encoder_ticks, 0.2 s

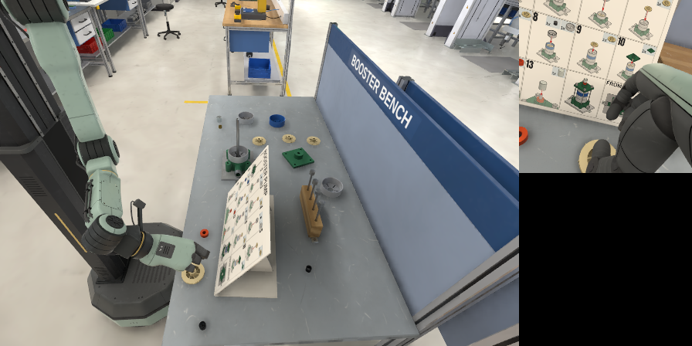R joints 66 11 88 41 -87 -42, 414 -362 96, 12 32 -94, 96 -27 3, 18, tips 22 30 129, 23 82 130, 8 52 89, -13 48 80. Torso joints 781. Base. Camera 565 -767 808, 8 73 -68, 100 -6 4
2804,2175,3050,2517,1064,1569,18,22,30,129,23,82,130,8,52,89,-13,48,80,781,0,0,2048

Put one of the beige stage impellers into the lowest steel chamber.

2835,2220,2951,2519,1090,1503,19,22,30,129,23,83,130,8,52,90,-13,48,80,781,0,0,2048
